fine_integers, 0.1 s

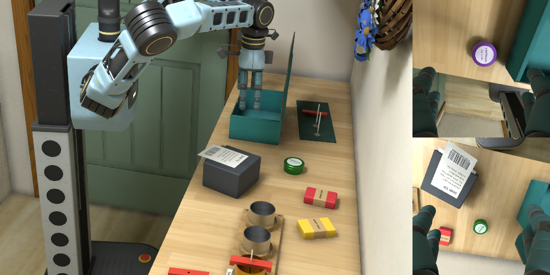R 448 -165 224, 0 0 -100, 0 100 0, 112, tips 19 -66 131, 19 66 131, -19 66 131, -19 -66 131. L 487 308 133, 0 0 -100, 0 -100 0, 112, tips 19 66 131, 19 -66 131, -19 -66 131, -19 66 131. Base. Camera 321 -1485 785, 1 88 -47, 100 1 5
44764,-16479,22354,-3,-31368,-4,11170,1858,-6585,13116,1857,6568,13122,-1857,6568,13122,-1857,-6569,13122,48673,30758,13326,-31411,-2,67,11170,1857,6610,13104,1857,-6610,13103,-1857,-6610,13103,-1857,6613,13102,0,0,0

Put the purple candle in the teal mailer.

44568,-16486,22485,-6,-31408,5,11170,1858,-6583,13117,1857,6567,13123,-1857,6567,13123,-1857,-6567,13123,48484,30746,13443,-31420,-2,10,11170,1857,6610,13104,1857,-6610,13103,-1857,-6610,13103,-1857,6613,13101,1418,-783,111
